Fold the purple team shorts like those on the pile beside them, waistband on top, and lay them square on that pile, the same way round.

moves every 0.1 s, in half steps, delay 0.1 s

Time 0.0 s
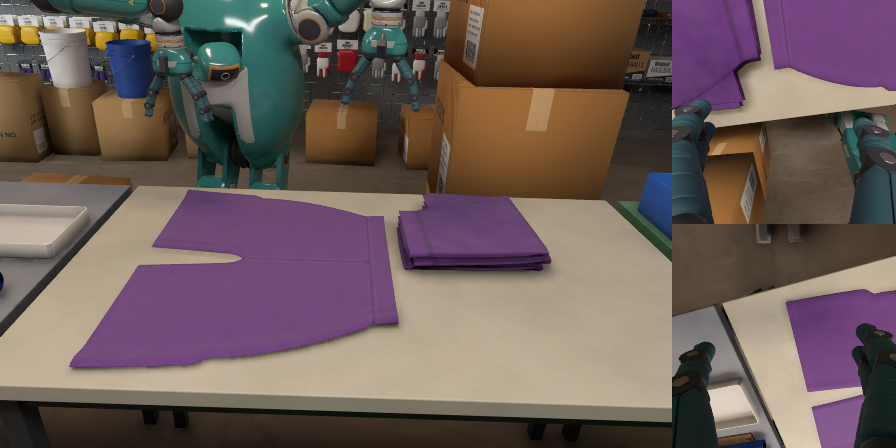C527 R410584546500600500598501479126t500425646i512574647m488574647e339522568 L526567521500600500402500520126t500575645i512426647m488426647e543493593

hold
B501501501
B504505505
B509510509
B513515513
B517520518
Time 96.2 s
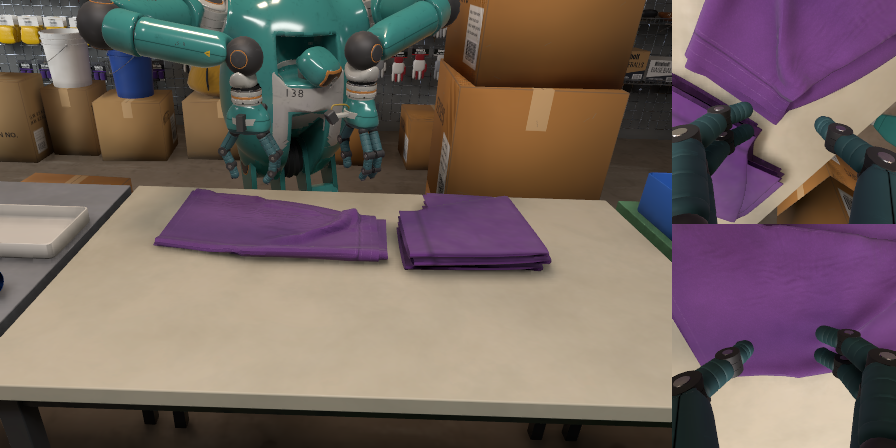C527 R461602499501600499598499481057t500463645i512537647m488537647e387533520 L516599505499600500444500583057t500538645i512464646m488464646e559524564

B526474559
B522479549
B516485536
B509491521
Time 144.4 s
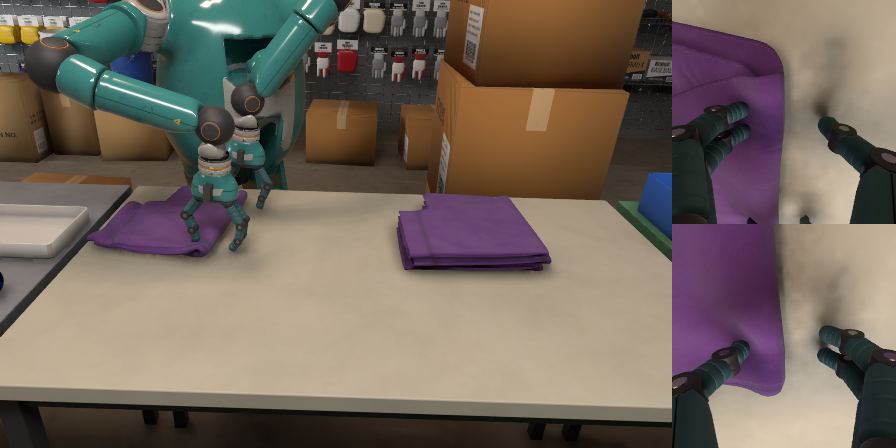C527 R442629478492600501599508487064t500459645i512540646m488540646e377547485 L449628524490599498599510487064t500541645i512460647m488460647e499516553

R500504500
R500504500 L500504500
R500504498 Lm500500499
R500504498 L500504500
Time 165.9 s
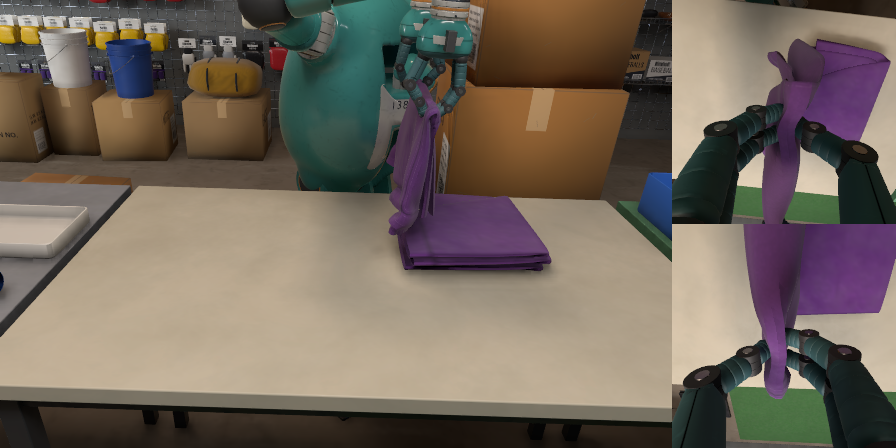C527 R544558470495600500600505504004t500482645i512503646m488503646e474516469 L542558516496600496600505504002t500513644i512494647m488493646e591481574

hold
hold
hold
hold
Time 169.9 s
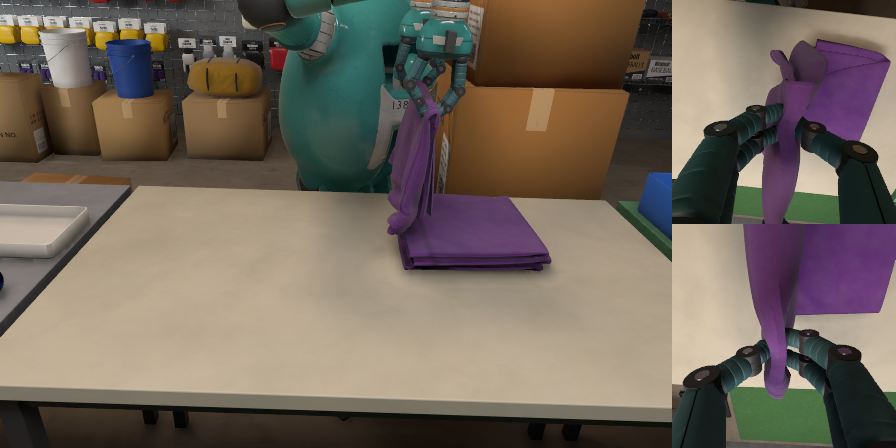C527 R544558470495600500600505504004t500482645i512503646m488503646e474516469 L542558516496600496600505504002t500513644i512494647m488493646e591481574

hold
hold
hold
hold
hold
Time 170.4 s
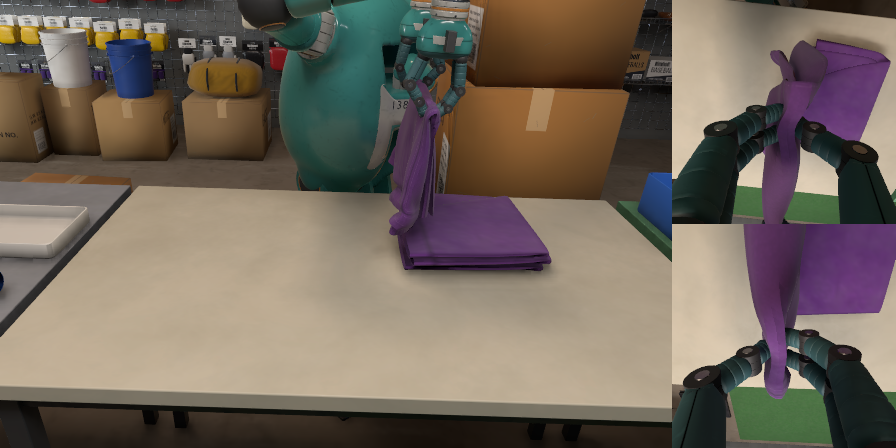C527 R544558470495600500600505504004t500482645i512503646m488503646e474516469 L542558516496600496600505504002t500513644i512494647m488493646e591481574

hold
hold
hold
hold
hold
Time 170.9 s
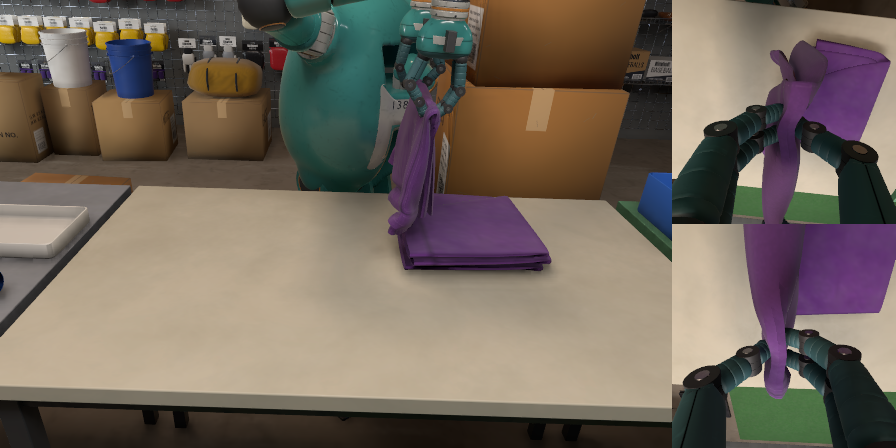C527 R544558470495600500600505504004t500482645i512503646m488503646e474516469 L542558516496600496600505504002t500513644i512494647m488493646e591481574

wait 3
R498506500 L498506498
R496514499 L496514499
R495520497 L496520499
R495522497 L496522499
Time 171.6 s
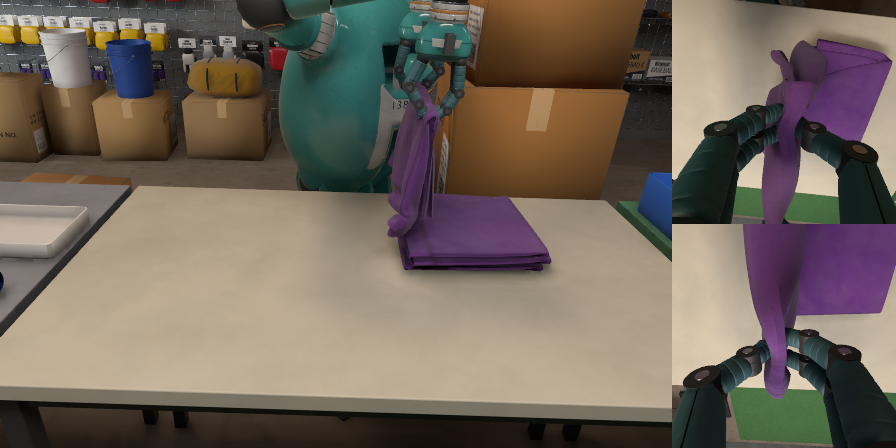C527 R544560470495600500600505504004t500482645i512503646m488503646e473516469 L542560516496600497600505504002t500513644i512494647m488493646e591482574

R496524499 L495524497
R496526499 L498526498500502500500
R498526498 L500526498
R502526500 L502526500498500502500
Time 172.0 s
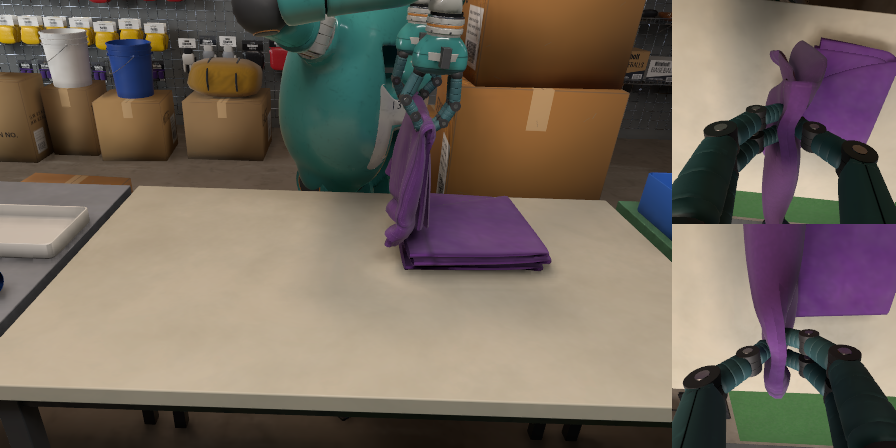C527 R543565469495600500600505503004t500482645i512503646m488503646e472518469 L541565515496600497600505503002t500513644i512494647m488493646e590484572

R508524500500502502500 L506524501
R515524501 L514522499498500502500
R522522500499500504500 L522520500501500504500
R529520501 L529520501501500504500
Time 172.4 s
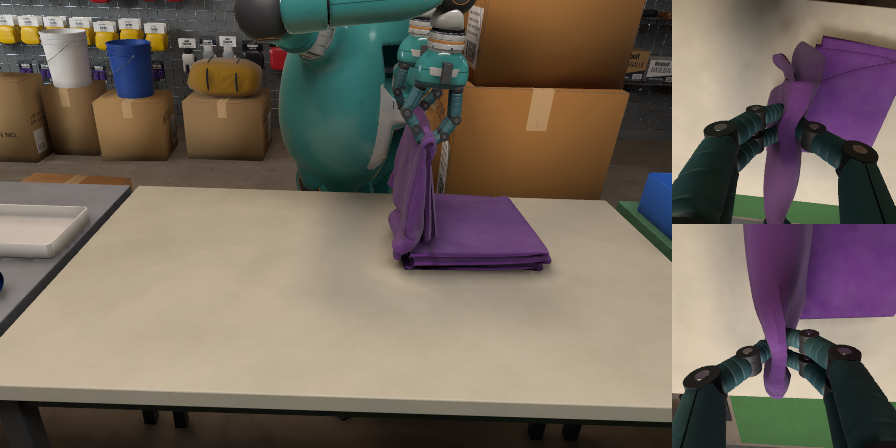C527 R544571469494600500600506503004t500482645i512503646m488503646e474521468 L542571515494600496600506503002t500513644i512494647m488493646e592486571

R535518501501500504500 L535520501501500504500
R537520501501500504500 L537520503499500504500
R535522501 L535520501
R531520502498500502500 L531522500500500502500
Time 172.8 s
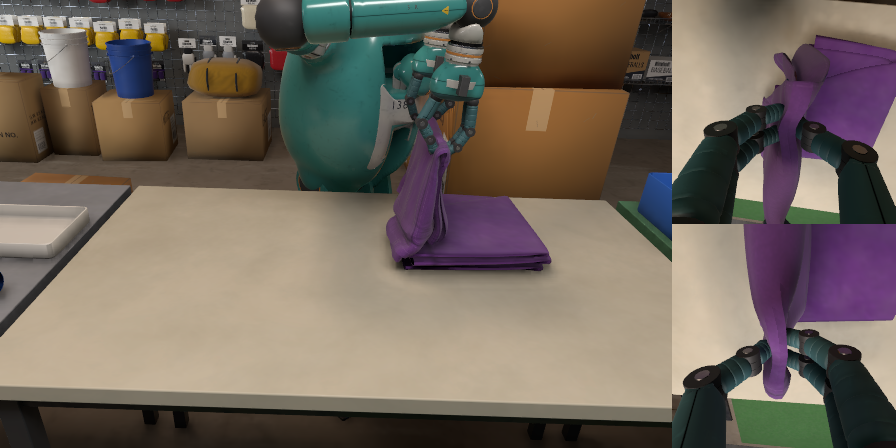C527 R551576469490600500599510503004t500482645i512503646m488503646e482524467 L550576515491599496600510503002t500513644i512494647m488493646e599489572

R529522501499500504500 L529522501501500504500
R527522501 L527522501501500504500
R527522501501500504500 L527522501499500504500
R525522501 L525520501
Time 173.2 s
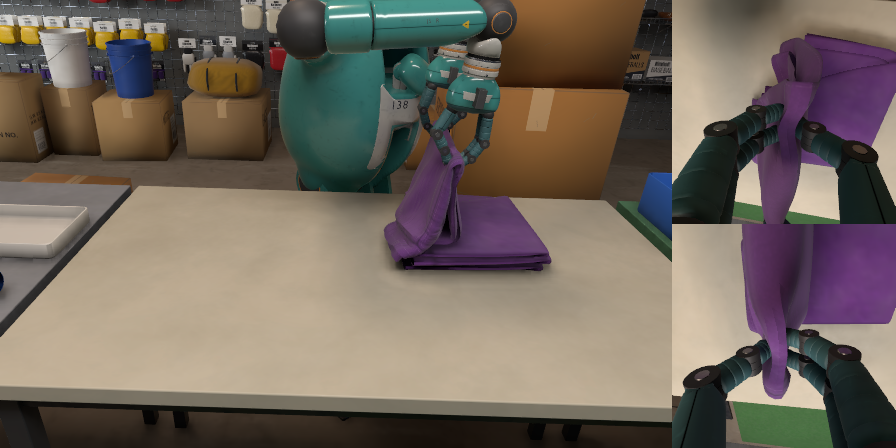C527 R558581470488599499599512503004t500482645i512503646m488503646e490527466 L556581515488599496599512503002t500513644i512494647m488493646e604493573

R525520501498500502500 L523520502500500502500
R522520500498500502500 L522520500501500504500
R520518500501498504500 L520518500
R518518500 L518516500
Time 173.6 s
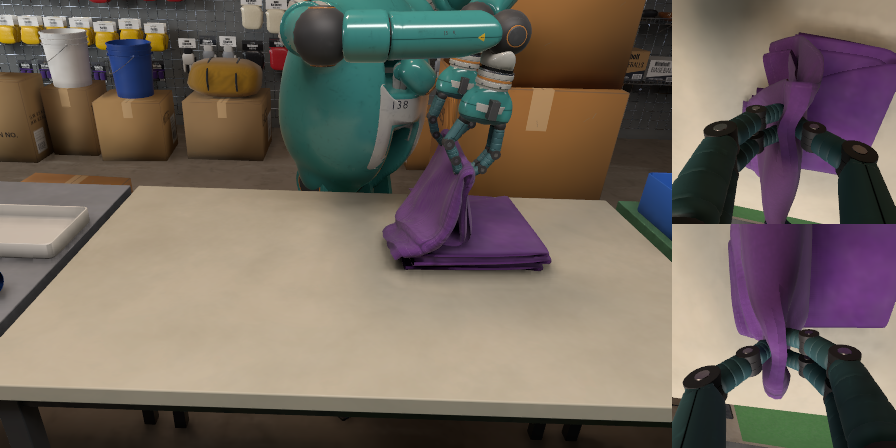C527 R563585470485599499599515502004t500482645i512503646m488503646e497529467 L561585515485599496599515502002t500513644i512494647m488493646e609496574

R516514501500500502500 L516514501498500502500
R513514502 L515514501
R513512502498500502500 L513512502500500502500
R510508500 L510508500
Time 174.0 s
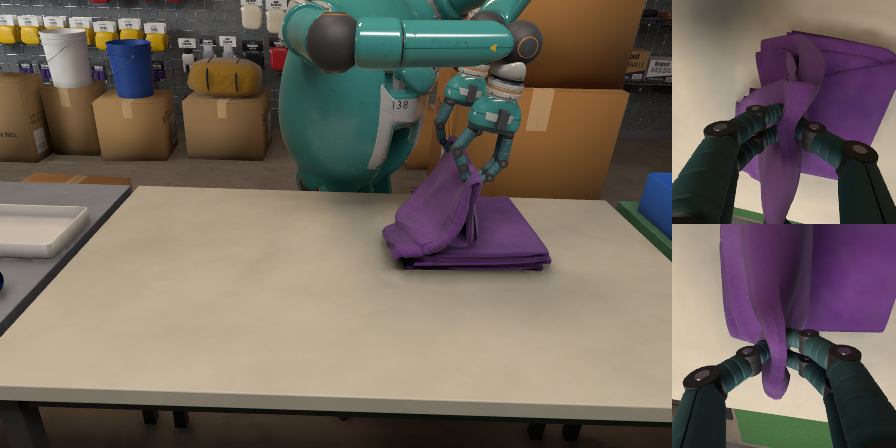C527 R567589470484599500599516503004t500482645i512503646m488503646e502531467 L565589516484599496599516502002t500513644i512494647m488493646e612499575

R506504499 L506504499
hold
hold
hold
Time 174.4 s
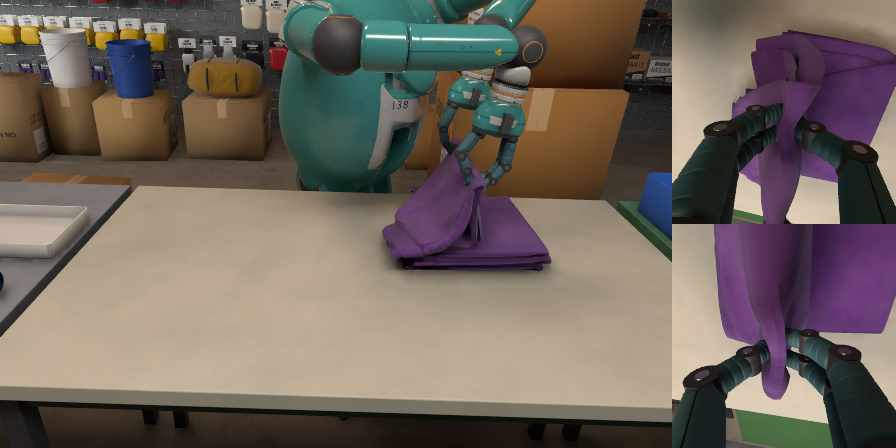C527 R568590470483598499598517503004t500482645i512503646m488503646e503532468 L566590515483599496599517502002t500513644i512494647m488493646e613500575

hold
R504504501 L504504501500500502500
R508508500500500502500 L508508500
R515512501 L515512501
R516512501 L516514501
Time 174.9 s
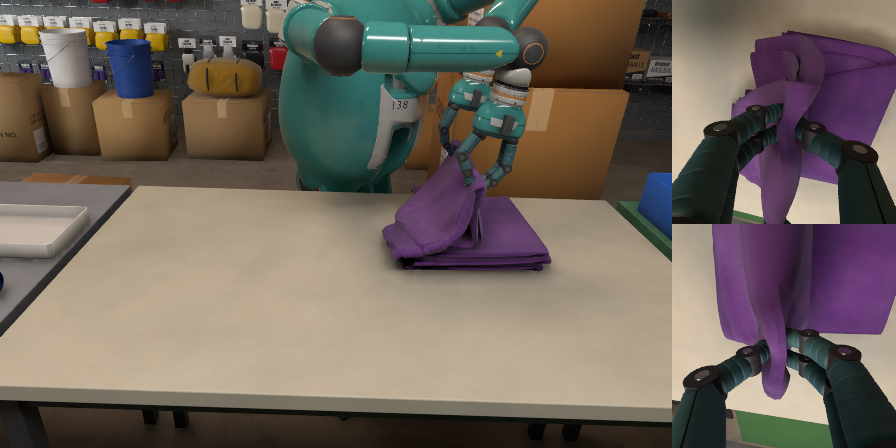C527 R569591470482598499598518503004t500482645i512503646m488503646e505533468 L567591516482598496598518502002t500513644i512494647m488493646e614501575

R518516500500500502500 L518516500500500502500
R518518500e524502508 L518516500
R523520502500500502500 L520518500498498502500
R524518499 L522520500498498502500
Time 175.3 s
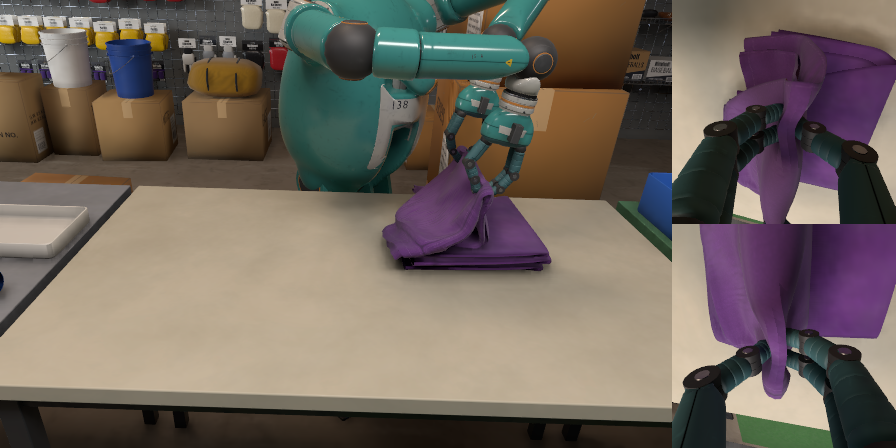C527 R573595470481598500598519503004t500482645i512503646m488503646e509534469 L571594516481598496598519502002t500512644i512494647m488493646e617503576

R523524502498500502500 L525524501501500504500
R525524501498500502500 L527522501
R527522501500500502500 L527522501500500502500
R527524501500500502500 L527524501498500502500
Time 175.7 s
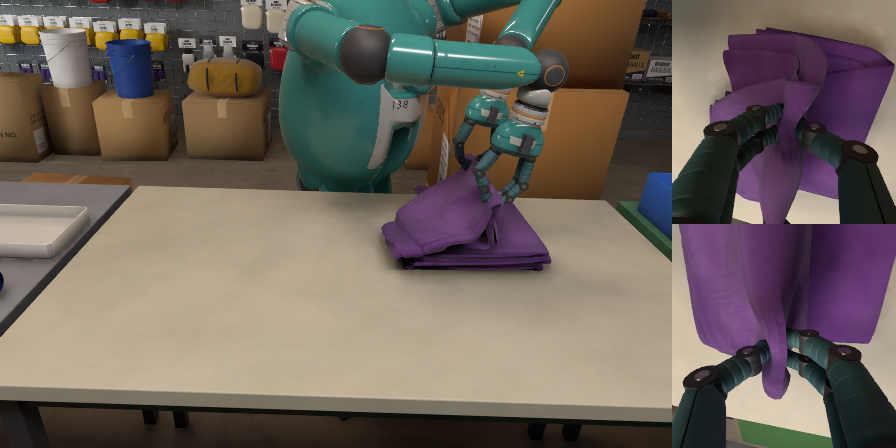C527 R578599470479598499598521502004t500482645i512503646m488503646e516537472 L576599516479598496598521503002t500512644i512494647m488493646e620507577

R527524501499500504500 L527524501498500502500
R527524501 L527522501500500502500
R527522501500498502500 L527524501501500504500
R527524501500498502500 L527524501
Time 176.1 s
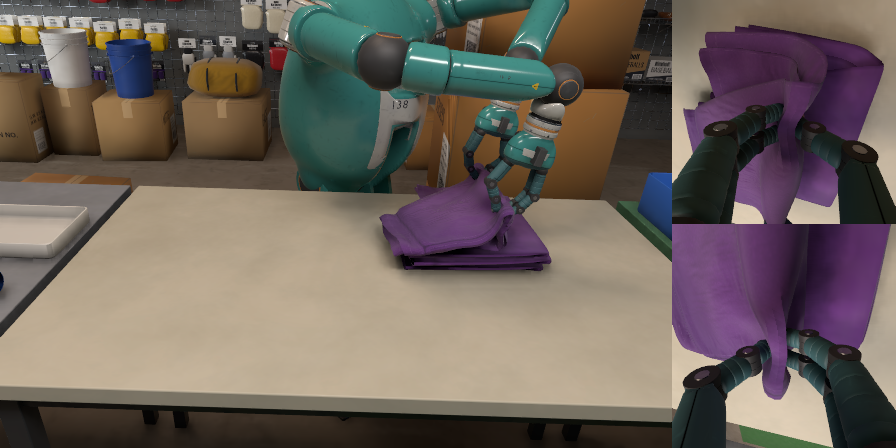C527 R584604470477597499597523502004t500482645i512503646m488503646e523540475 L582604516478597496597523503002t500512644i512494647m488493646e624512578

R525522501498500502500 L525522501498500502500
R522520500498500502500 L524520499498500502500
R522518500500500502500 L522518500501500504500
R520518500501500504500 L520516500
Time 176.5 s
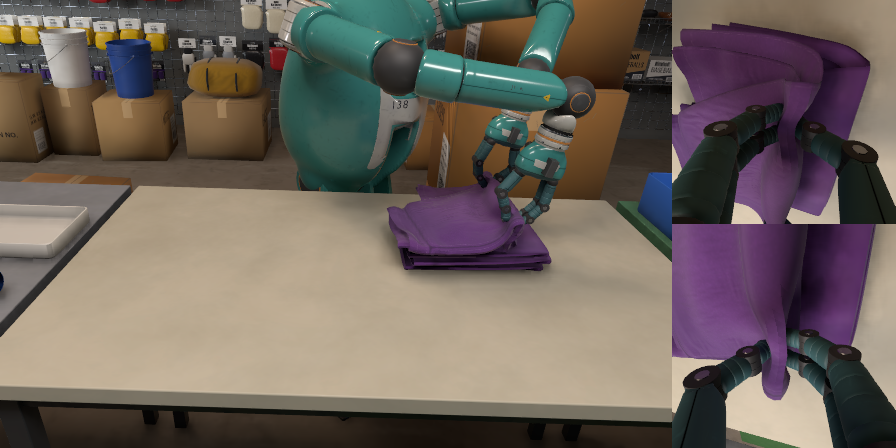C527 R589609470475597499597525503004t500482645i512503646m488503646e530543480 L588610516475597495597525502002t500512644i512494647m488493646e627517580

R518516500 L518516500
R516514501498500502500 L515514501498500502500
R512512500 L512512500
R510510500 L510508500
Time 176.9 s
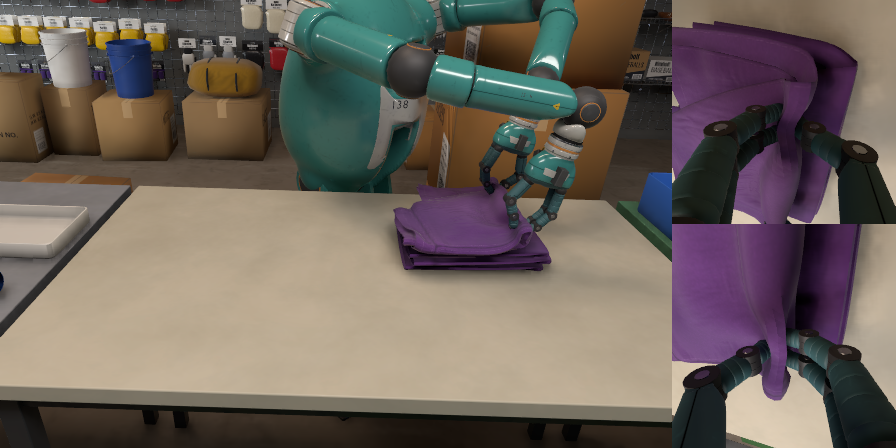C527 R593613470473596499596527503004t500482645i512503646m488503646e537545485 L592613516473596496596527502002t500512644i512494647m488493646e629521581

L506504499
L502502500
hold
hold
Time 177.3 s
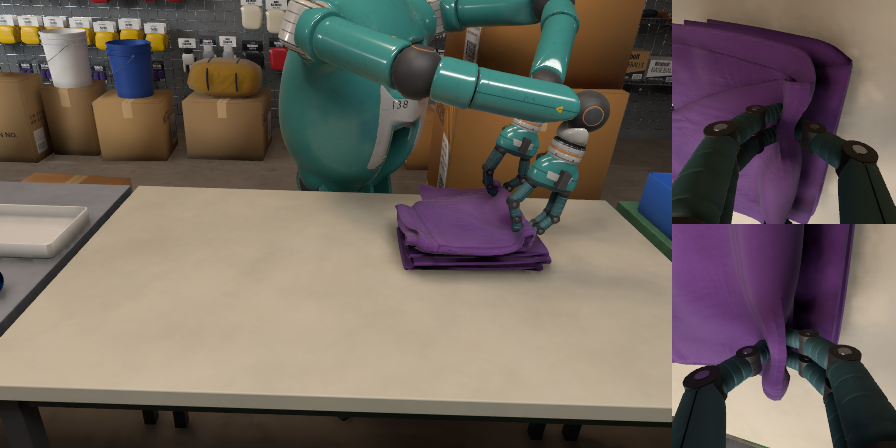C527 R595614470473596499596527503004t500482645i512503646m488503646e538546486 L593614516473596495596527502002t500512644i512494647m488493646e629522582

R503500504 L503500504
R504500507500500502500 L504500507500500502500
R506500511 L506500509
R508500511 L506500511
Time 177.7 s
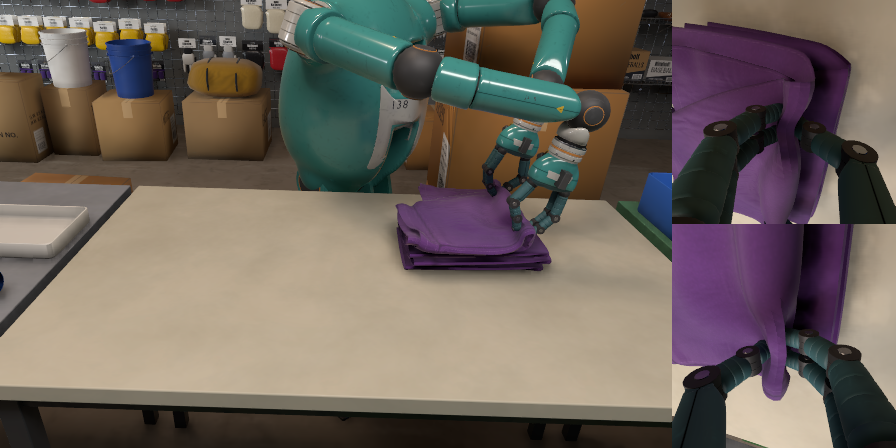C527 R595614471472596499596528503004t500482645i512503646m488503646e539546487 L594614517472596495596528502002t500512644i512494647m488493646e630522582

R508500509500500502500 L508500511
R506500509 L508500509500500502500
R508502509498500502500 L507502507501500504500
R509502504499500504500 L509502504501500504500
